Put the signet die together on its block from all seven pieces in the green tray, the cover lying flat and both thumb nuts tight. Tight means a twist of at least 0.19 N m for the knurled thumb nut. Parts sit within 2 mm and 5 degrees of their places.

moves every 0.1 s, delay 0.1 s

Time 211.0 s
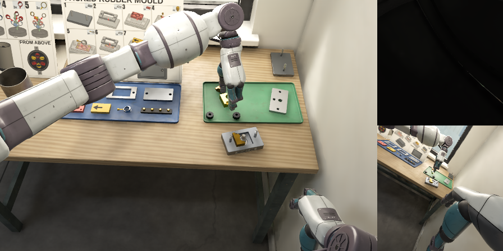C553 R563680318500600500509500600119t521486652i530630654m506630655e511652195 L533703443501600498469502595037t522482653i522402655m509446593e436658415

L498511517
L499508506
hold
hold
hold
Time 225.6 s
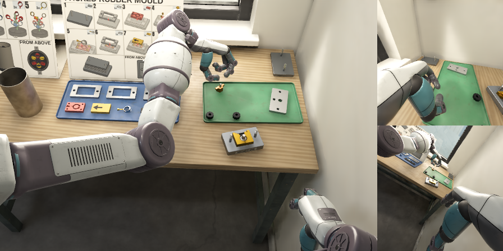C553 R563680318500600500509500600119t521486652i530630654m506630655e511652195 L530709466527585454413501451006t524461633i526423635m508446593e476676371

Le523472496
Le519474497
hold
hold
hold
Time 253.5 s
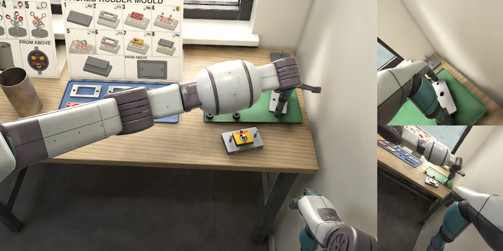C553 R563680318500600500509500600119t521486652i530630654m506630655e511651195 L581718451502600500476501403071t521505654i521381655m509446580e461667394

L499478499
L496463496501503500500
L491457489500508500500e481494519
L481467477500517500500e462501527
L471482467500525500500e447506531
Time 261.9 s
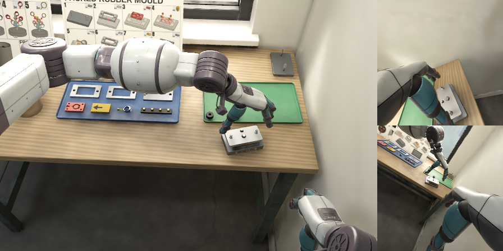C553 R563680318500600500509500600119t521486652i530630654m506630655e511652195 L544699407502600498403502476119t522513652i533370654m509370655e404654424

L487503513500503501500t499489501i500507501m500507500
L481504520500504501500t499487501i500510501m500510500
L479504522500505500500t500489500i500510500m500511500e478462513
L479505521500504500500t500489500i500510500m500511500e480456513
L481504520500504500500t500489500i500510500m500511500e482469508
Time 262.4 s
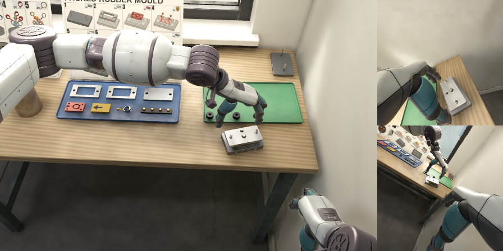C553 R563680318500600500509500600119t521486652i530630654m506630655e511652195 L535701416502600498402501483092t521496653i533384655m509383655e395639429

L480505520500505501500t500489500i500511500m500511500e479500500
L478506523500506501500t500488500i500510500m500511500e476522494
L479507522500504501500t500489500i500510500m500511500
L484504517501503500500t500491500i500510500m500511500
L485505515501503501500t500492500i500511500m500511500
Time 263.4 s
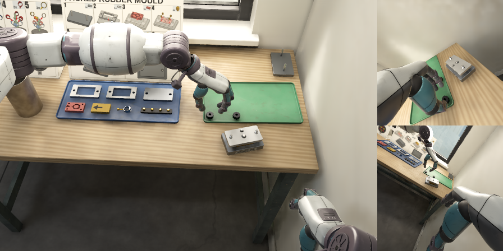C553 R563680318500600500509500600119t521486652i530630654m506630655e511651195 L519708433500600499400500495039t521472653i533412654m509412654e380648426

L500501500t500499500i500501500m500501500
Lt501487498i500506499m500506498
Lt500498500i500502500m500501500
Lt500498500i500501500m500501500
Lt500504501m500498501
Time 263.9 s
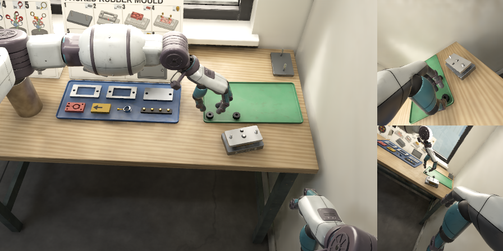C553 R563680318500600500509500600119t521486652i530630654m506630655e511651195 L519709433500600499400500495030t522467652i533416654m509416654e379648426

hold
hold
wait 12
L499507500
L498513500
L498517501
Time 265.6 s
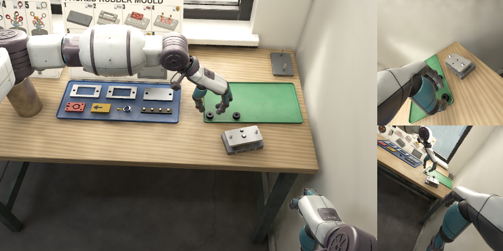C553 R563680318500600500509500600119t521486652i530630654m506630655e511651195 L518712433500600499400500495034t522469653i533415654m509414654e379649425

L499515501499500500500t500498500i500501500m500501500
L500513500t500495500i500505500m500505500
L500510499t500491500i500508500m500508500
L500506500t500490500i500510500m500510500
Lt500498500i500501500m500501500
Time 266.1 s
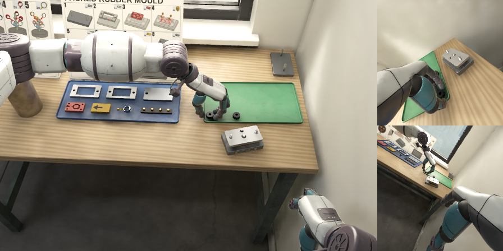C553 R563680318500600500509500600119t521486652i530630654m506630655e511651195 L518717433500600499400500495019t522462654i533424655m509423655e380651425

Lt500493498i500502499m500502499
Lt500492498i500502499m500502499
Lt500493498
hold
Lt500493499m500503499
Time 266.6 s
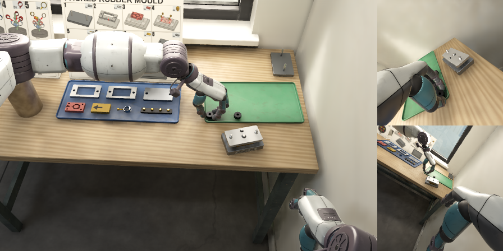C553 R563680318500600500509500600119t521486652i530630654m506630655e511651195 L518717433500600499400500495017t522461653i534423654m509423654e380651425

Lt501492498i499503499
Lt501491498i499504499m500504498
Lt501490497i499505499m500505498
L500499500t501489497
L501490500t501488497
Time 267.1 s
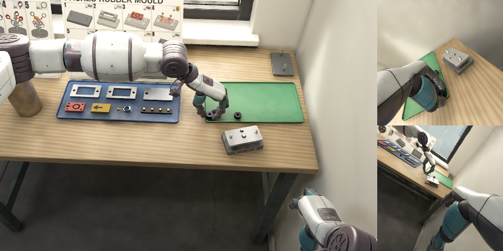C553 R563680318500600500509500600119t521486652i530630654m506630655e511651195 L518717433500600499400500495016t522460653i533424654m509423654e380651425

L501478499500499500500t501488497i499506498m499506498
L503465496500495500500t501487497
L504461491500490500500
L507469486501482500500
L509482482501477501500
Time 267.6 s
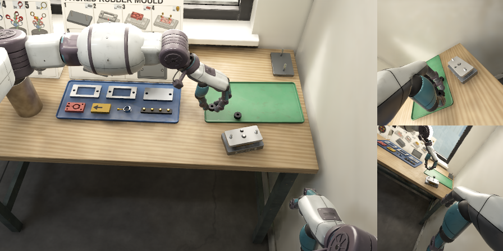C553 R563680318500600500509500600119t521486652i530630654m506630655e511651195 L520702430501600499402500481015t521459653i533424654m509423654e380648426

L510493483501478500500
L509498486500482500500e513494503
L507500487500483500500e514491504
L507499486501482500500
L507500485501481500500e522484505
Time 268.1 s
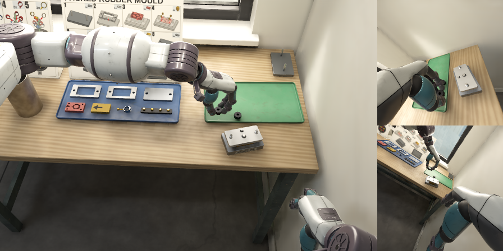C553 R563680318500600500509500600119t521486652i530630654m506630655e511652195 L525700422501600499416500445015t521459653i533424654m509423654e387644428

L508499485501481500500e524486504
L508499486500482500500e524493502
L507500487500482501500e524514496
L507500487500482501500
L507500486500482500500
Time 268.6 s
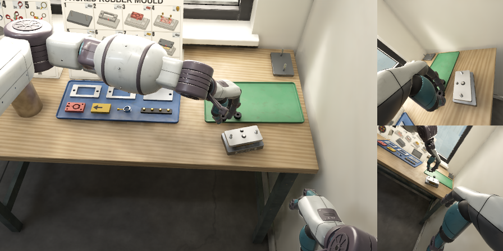C553 R563680318500600500509500600119t521486652i530630654m506630655e511651195 L529700415500600499439499421015t521459653i533424654m509423654e399646427

L508501483501480500500
L510501480501474501500
L512502477501472501500
L510505481501478501500
L506507488501487501500
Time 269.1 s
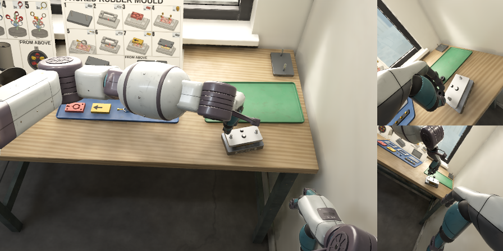C553 R563681318500600500509500600119t521486652i530630654m506630655e511651195 L533700406501600499473500404015t521459653i533424654m508423654e417667416

L502505495501494501500
Lt502489497
Lt502492498i500504499m500505498
hold
hold
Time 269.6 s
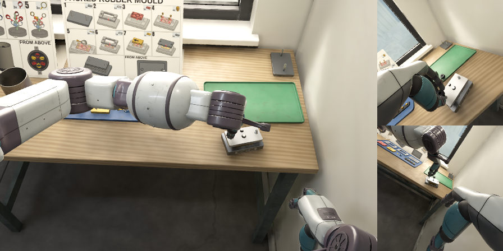C553 R563680318500600500509500600119t521486652i530630654m506630655e511651195 L534702405500600500478500402016t522460653i534424654m509423654e420670414

Li499504499
hold
L500501499
L501503498
L502505498
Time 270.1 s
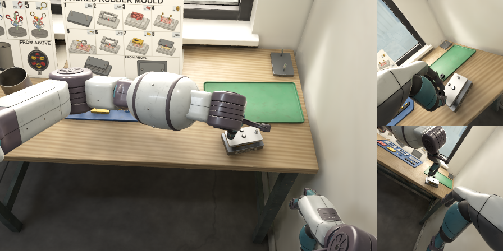C553 R563680318500600500509500600119t521486652i530630654m506630655e511651195 L534702404500600500478500402016t522460653i534424655m509423654e420670413

L501505499
L500505500
L500505500
L500506500
L500505500
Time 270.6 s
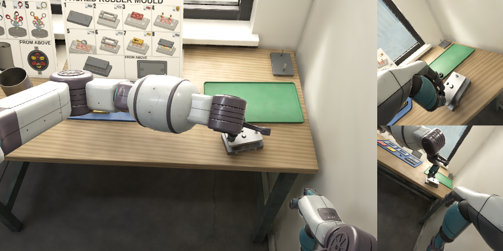C553 R563680318500600500509500600119t521486652i530630654m506630655e511651195 L534705404500600500478500402016t522460653i534424655m509423654e420671413

L500504500e499498502
L500502499i499505498
L500502499500507500500t501490497i499506498m500506498
L500502499499518499500t501488497
L499502500499531499500t501488496
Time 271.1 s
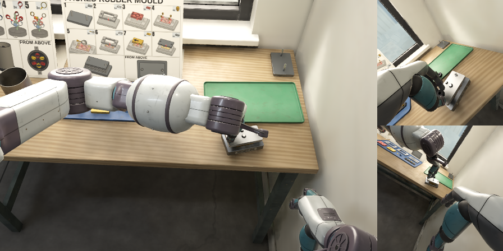C553 R563680318500600500509500600119t521486652i530630654m506630655e511651195 L534706404500600500468501405015t521459653i533424654m509423654e416668416

L499501500499542499500i499506498
L499501500499549500500e459443530
L499501500499551500500m500507498
L499500500498549500500
L499500500498546500500e485438517
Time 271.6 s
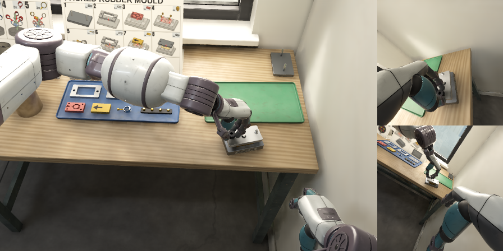C553 R563680318500600500509500600119t521486652i530630654m506630655e511651195 L534706404500600501409500459015t521459652i534424654m509423654e399642428

L500500500498542499500e496443512
L500500501498536499500e501459507
L500499501497531499500
L500499501498529500500
L500499501498529500500
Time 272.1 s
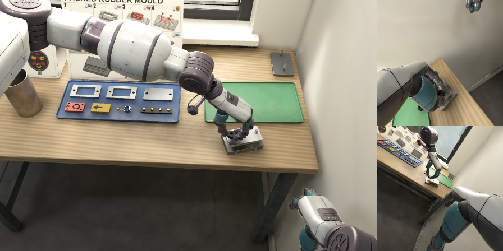C553 R563680318500600500509500600119t521486652i530630654m506630655e511651195 L534706405500600500402500521015t521459652i533424654m509423654e399627431

L500499500498530500500
L500499500499530500500
L500500500500534501500
L500500501500540501500
L500500501499545501500e541540483
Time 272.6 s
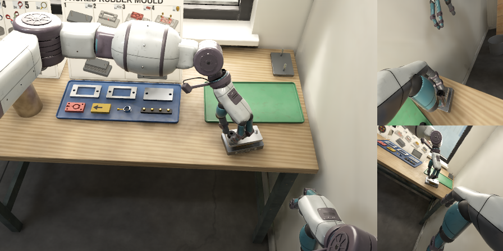C553 R563680318500600500509500600119t521486652i530630654m506630655e511651195 L534706405501600499437502578015t522459652i533424654m509423654e406643427

L501500500500548501500
L501500500501550501500
L501500500501550501500
L501499500501545502500
L501499500501535502500
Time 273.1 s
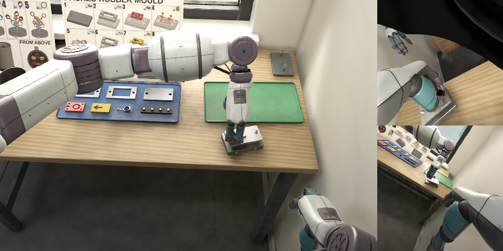C553 R563680318500600500509500600119t521486652i530630654m506630655e511651195 L534706405502600498509502600015t522459653i533425654m509424654e432655417

L500499500502523502500
hold
hold
L499499500501500501500
hold
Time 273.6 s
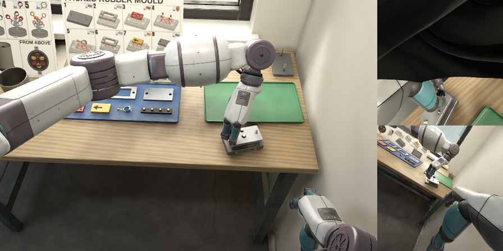C553 R563680318500600500509500600119t521486652i530630654m506630655e511651195 L535706405500600498530501595015t522460653i533425654m509424654e438656414

hold
L499499500501500500500t500494499i499503500m500503499
Lt500501500i500501500m500501500
Li500499500m500499500
hold
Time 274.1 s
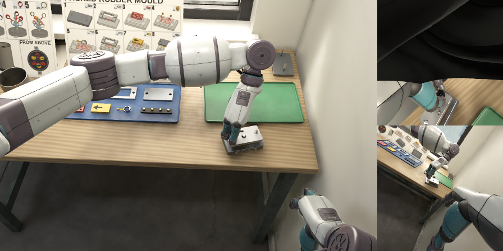C553 R563680318500600500509500600119t521486652i530630654m506630655e511651195 L534706405500600499530501595018t522462653i534424654m509423655e438656414

L500500501t500500499i500498500m500499500
Lm500499500
Lt500504500i500496500m500496500
Lm500495499
Lt500503500i500498499
Lt500501500i500499500m500498500
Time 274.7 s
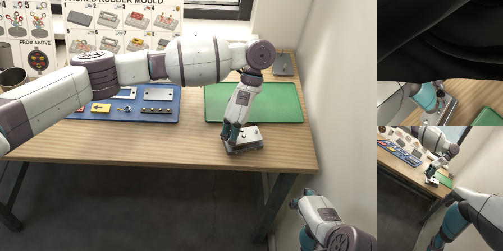C553 R563680318500600500509500600119t521486652i530630654m506630655e511651195 L534706405500600499530501595025t522465653i534420654m509418654e438656414

L500501500501495500500t500501500i500498500
L500501499501485500500i500498501e486497508
L500501499501473500500
L499500500500461499500
L498500501500453499500
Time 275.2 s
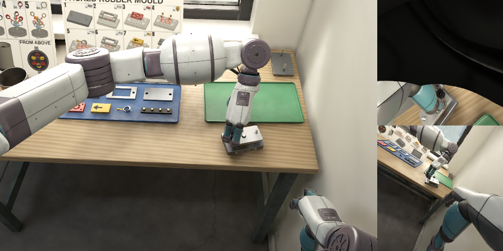C553 R563681318500600500509500600119t521486652i530630654m506630655e511652195 L535706405499600501503499600028t522466653i534418655m509417654e429654419

L498499501500450499500
L499498500499451498500e446469522
L500499500499453497500
L500499500499456497500
L499500498499462498500
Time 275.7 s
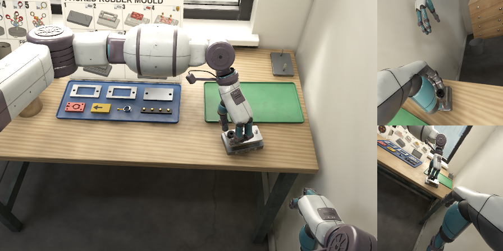C553 R563680318500600500509500600119t521486652i530630654m506630655e511651195 L534706406498600500427499568028t522466653i534418655m509417654e405640428

L500499498500467498500
L500499499500469498500
L500500499500470498500
L500500499500470498500e493489502
L500500498500471499500e494509499
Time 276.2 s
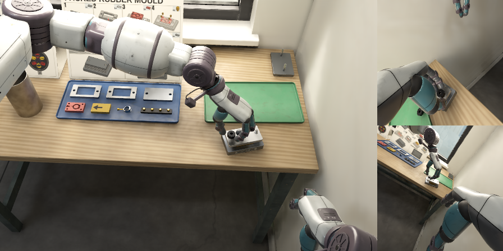C553 R563680318500600500509500600119t521486652i530630654m506630655e511651195 L534706405500600499401500516028t522466653i534418655m509417654e398627431

L500501497501467499500e494535494
L500501499501461499500e497550490
L500501500501456499500
L501501500501453500500t499501501
L502500499502451500500t499498501i500503500m500503500
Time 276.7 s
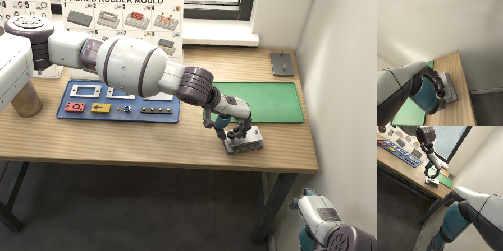C553 R563680318500600500509500600119t521486652i530630654m506630655e511652195 L533707405501600498413500451028t522466653i534418655m509417654e399650426

L502500499502450500500t500496500i500505500m500505500
L501500498502454501500t500494500i500505500m500505500
L501500498502463501500t500495500i500505500m500505500
L501500498502475501500t500496500m500504500e528520482
Lt501497499i500502499m500501499
